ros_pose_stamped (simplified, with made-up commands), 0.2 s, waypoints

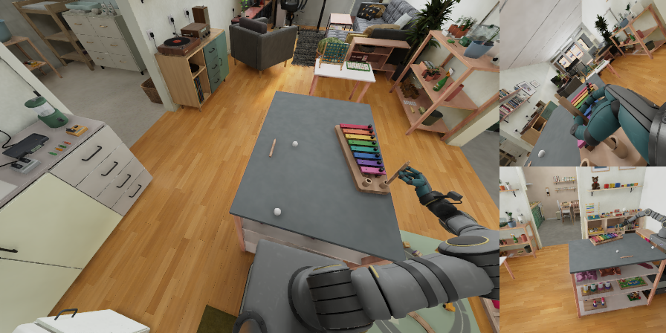R 550 -277 136, 41 91 -1, 90 -41 -11, 2, tips 16 28 91, 17 47 92, 5 37 53. Base. Head 15 52. Camera 38 177 663, 58 16 -80, 26 -97 0
pose: {position: {x: 0.5498, y: -0.2774, z: 0.1357}, orientation: {x: -0.618, y: -0.353, z: -0.570, w: 0.411}}
gripper: {position: 0.0016}
thumb: {thumb_x: 0.0156, thumb_y: 0.0280, thumb_z: 0.0907}
index: {index_x: 0.0168, index_y: 0.0470, index_z: 0.0917}
middle: {middle_x: 0.0054, middle_y: 0.0374, middle_z: 0.0532}
base: {forward: 0.0000, left: 0.0000, turn_left: 0.000}
head: {pan: 0.263, tilt: 0.908}

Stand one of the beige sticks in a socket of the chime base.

pose: {position: {x: 0.5494, y: -0.2770, z: 0.1281}, orientation: {x: -0.618, y: -0.354, z: -0.570, w: 0.411}}
gripper: {position: 0.0004}
thumb: {thumb_x: 0.0161, thumb_y: 0.0350, thumb_z: 0.0874}
index: {index_x: 0.0173, index_y: 0.0394, index_z: 0.0868}
middle: {middle_x: 0.0054, middle_y: 0.0375, middle_z: 0.0531}
head: {pan: 0.261, tilt: 0.908}
